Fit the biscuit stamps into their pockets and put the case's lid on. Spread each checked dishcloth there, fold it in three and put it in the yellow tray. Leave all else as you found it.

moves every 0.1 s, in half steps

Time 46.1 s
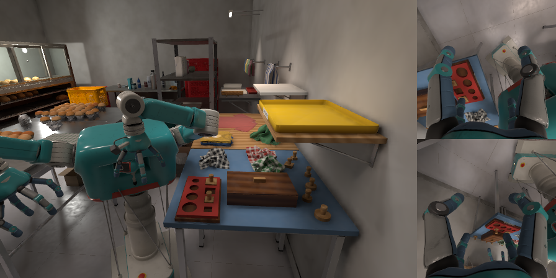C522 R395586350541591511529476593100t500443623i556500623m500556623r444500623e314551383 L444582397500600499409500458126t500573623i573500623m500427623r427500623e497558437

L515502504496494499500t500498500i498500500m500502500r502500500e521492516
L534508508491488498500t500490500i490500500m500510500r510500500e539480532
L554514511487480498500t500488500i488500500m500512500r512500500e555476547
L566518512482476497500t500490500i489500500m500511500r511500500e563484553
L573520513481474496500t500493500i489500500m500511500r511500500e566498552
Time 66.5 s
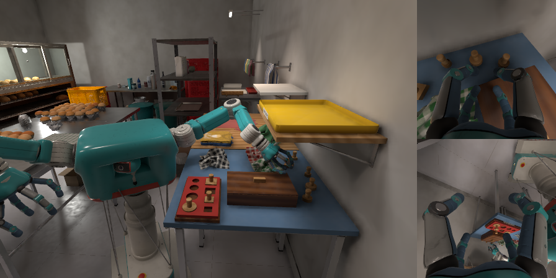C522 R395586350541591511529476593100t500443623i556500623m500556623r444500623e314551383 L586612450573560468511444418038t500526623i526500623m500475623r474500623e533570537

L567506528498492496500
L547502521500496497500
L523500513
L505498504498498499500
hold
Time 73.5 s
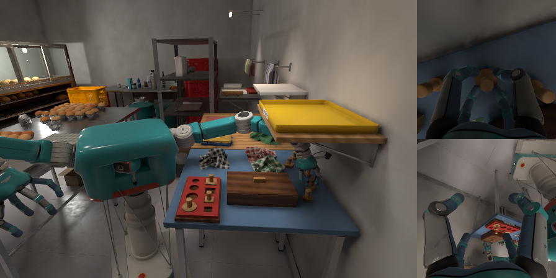C522 R395586350541591511529476593100t500443623i556500623m500556623r444500623e314551383 L612629446536592486536472411033t500523624i523500624m500477623r476500624e544580508

Lt500494500i494500500m500505500r506500500
Lt500494500i494500500m500505500r506500500
Lt500494500i494500500m500505500r506500500
Lt500494500i494500500m500505500r506500500
Lt500494500i494500500m500505500r506500500
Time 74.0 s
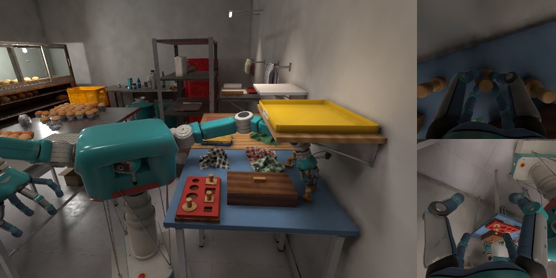C522 R395586350541591511529476593100t500443623i556500623m500556623r444500623e314551383 L612629446536592486536472411019t500514624i516500624m500483624r484500624e544580508

Lt500498499i497500499m500501499r502500499
Lt500494496i491500495m500509495r509500495
Lt500489493i484500490m500516491r517500490
Lt500487492i481500488m500520489r520500488
Lt500489494i482500490m500520489
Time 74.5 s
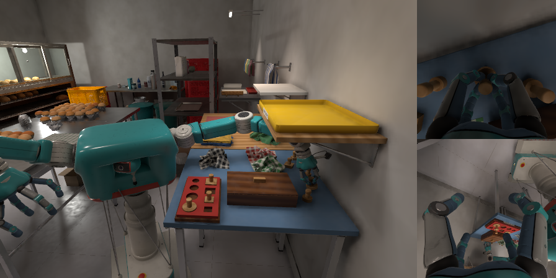C522 R395586350541591511529476593100t500443623i556500623m500556623r444500623e314551383 L612629446536592486536472411013t500511622i512500622m500484622r487500622e544580508

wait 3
Li483499490r519499489
hold
hold
L499492502498500493500
L496486502495500484500
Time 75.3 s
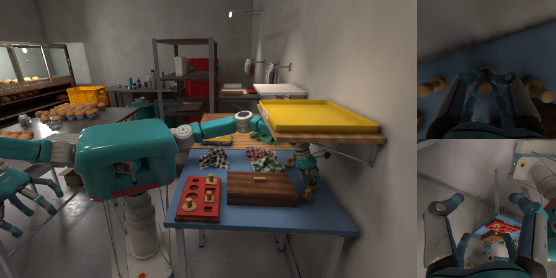C522 R395586350541591511529476593100t500443623i556500623m500556623r444500623e314551383 L612628446539591485535470411013t500511622i512500622m500484622r487500622e544580509

L492478504493500477500
L488470506489502472500t500490495i483499490r519499489
L487466508489502469500i483499490r519499489
L484466508487500468500i483498490r519498489
L482464507486500469500i483498490m499520489r519498489
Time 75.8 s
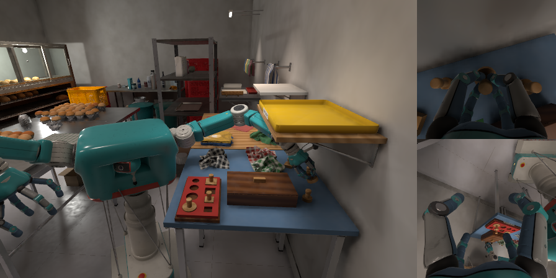C522 R395586350541591511529476593100t500443623i556500623m500556623r444500623e314551383 L609620447563574476523453415013t500511622i512500622m500484622r487500622e540575522

L480464507487500470500i483498490m499520489r519498489
L475466503489500469500i483498490m499520489r519498489
L470472497489502472500i483498490m499520489r519498489
L453474479493504482500i483498490m499520489r519498489
L436476462496508495500i483498490m499520489r519498489
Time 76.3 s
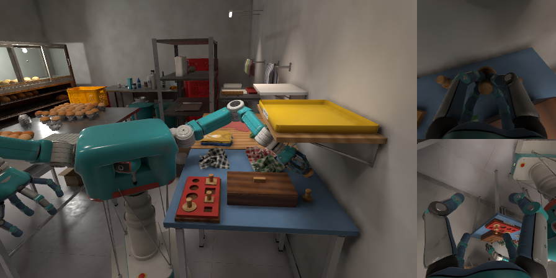C522 R395586350541591511529476593100t500443623i556500623m500556623r444500623e314551383 L599612445577556469509442419013t500511622i512500622m500484622r487500622e536570529

L425482450500508500500i483498490m499520489r519498489
L423490449500508503500i483497490m499520489r519497489
L424492448500508503500i483497490m499520488r519497489
L426492449500508503500i483497490m499520488r519497489
L425492450502510501500i483497490m499520488r519497489
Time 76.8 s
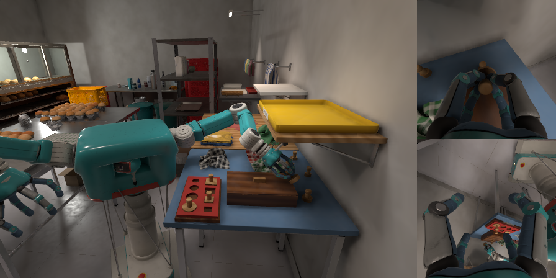C522 R395586350541591511529476593100t500443623i556500623m500556623r444500623e314551383 L578610430573558463504442419013t500511622i512500622m500485622r487500622e539573523

L422492454502510504500i483497490m499520489r519497489
L417492464504508508500i483497490m499520489r519497489
L413492476507506510500t500491495i483497490m499520489r519497489
L410494487509506514500i483497490m499520489r519497489
L408494493510506517500i483497490m499520489r519497489
